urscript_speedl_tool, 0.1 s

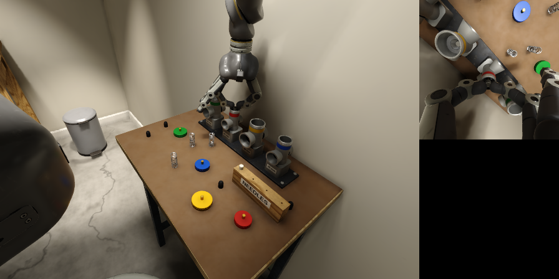R 91 327 602, 1 100 1, -99 1 14, 4, tips 0 -17 158, 30 108 170, 0 11 160, -30 108 170. Camera 458, 2 61 79, 100 -3 0

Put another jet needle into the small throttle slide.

speedl(in_tool([0.000, 0.000, 0.000, 0.00, 0.00, 0.00]), a=5)
rq_move(255)
set_thumb([0.000, -0.011, 0.006])
set_index([0.000, 0.000, 0.000])
set_middle([0.000, 0.026, 0.018])
set_ring([0.000, -0.032, 0.030])
